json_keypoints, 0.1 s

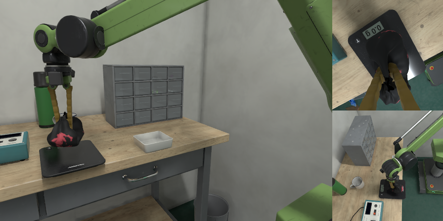R 563 -621 1014, -1 0 -100, -95 31 1, 1. Camera 617 51 1211, -51 -83 -23, -85 53 1
{"arm": {"points": [564.2, -621.0, 1134.3, 573.2, -624.8, 1014.2, 553.0, -618.2, 1014.3]}}

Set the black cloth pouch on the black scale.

{"arm": {"points": [563.2, -620.1, 1128.3, 571.7, -623.7, 1008.2, 552.7, -617.5, 1008.4]}}
